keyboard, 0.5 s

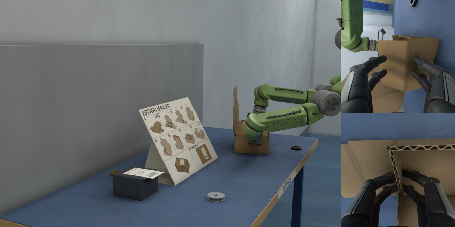R 418 493 2095, -19 98 4, -22 0 -98, 0, tips 18 0 141, 18 14 141, -18 8 144, -18 -6 143. L 385 400 1874, 21 30 93, -7 95 -29, 58, tips 18 42 147, 18 -33 147, -18 -33 147, -18 39 146. Base. Camera 1350, 0 17 99, 100 0 0

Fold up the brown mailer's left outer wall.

L> d1 f7 w1 k5 j2 x33 thumb 0 -17 -1 index 0 12 -2 middle 0 13 -2 ring 0 -13 -1
